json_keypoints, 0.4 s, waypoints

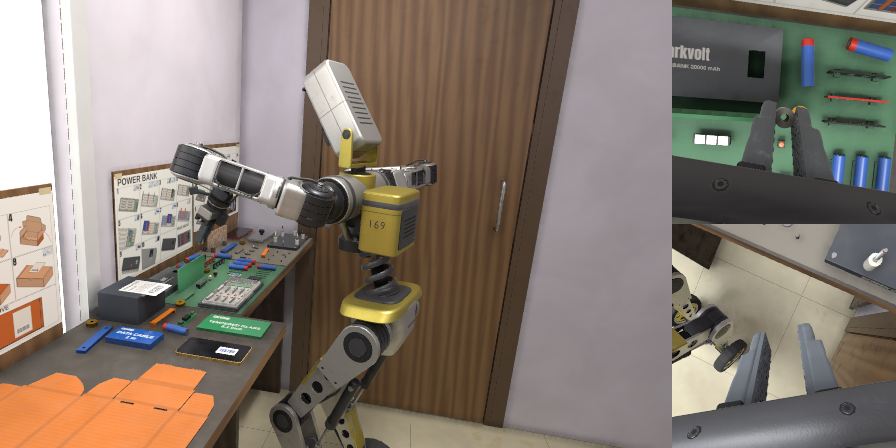R 324 -354 125, 25 35 -90, 81 -58 0, 25. L 509 122 128, 43 9 -90, 19 -98 0, 15. Base. Camera -476 1113 515, 45 -87 -23, -88 -47 7
{"right": {"points": [293.4, -396.6, 233.3, 305.4, -341.1, 125.2, 342.0, -367.2, 125.3]}, "left": {"points": [457.7, 111.9, 236.3, 512.2, 105.1, 128.2, 505.5, 139.3, 128.2]}, "base": [0.0, 0.0, 0.000]}

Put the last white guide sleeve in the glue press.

{"right": {"points": [292.0, -397.1, 233.3, 304.1, -341.5, 125.2, 340.6, -367.6, 125.3]}, "left": {"points": [457.9, 110.8, 236.4, 512.0, 107.0, 128.4, 506.4, 135.4, 128.4]}, "base": [0.1, -0.1, -0.215]}
